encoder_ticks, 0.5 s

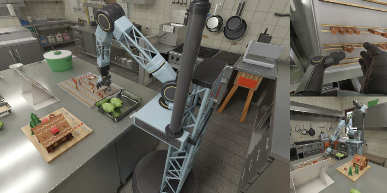R joints -19 44 -24 111 19 15 -14, 735 -46 55, 23 -18 -96, 97 1 23, 50, tips 0 8 163, 30 82 178, 0 81 178, -30 83 178. Torso joints 568. Base. Camera -221 695 794, 47 -68 -57, -81 -59 3
1832,2543,1779,3316,2263,2221,1893,50,0,8,163,30,82,178,0,81,178,-30,83,178,568,0,0,2048

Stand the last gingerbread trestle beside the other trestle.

1852,2580,1803,3302,2270,2193,1891,51,0,8,162,30,81,178,0,82,178,-30,82,178,568,0,0,2048
